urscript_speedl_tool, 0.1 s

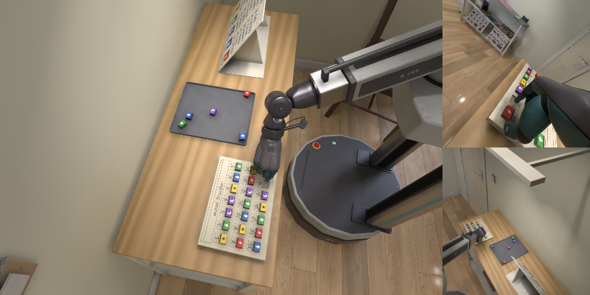R 163 805 368, 0 100 1, -16 1 -99, 24, tips 15 18 122, 15 77 123, 6 36 86, -9 31 78, -18 32 70. Base. Camera 855, 1 87 49, 100 -1 0

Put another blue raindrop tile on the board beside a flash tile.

speedl(in_tool([-0.033, -0.025, -0.046, -0.07, 0.02, 0.55]), a=5)
rq_move(194)
set_thumb([0.001, 0.039, 0.000])
set_index([0.000, -0.040, 0.000])
set_middle([0.000, 0.000, 0.000])
set_ring([0.000, 0.000, 0.000])
set_little([0.000, 0.000, 0.000])
set_base([0.000, 0.000, 0.00])
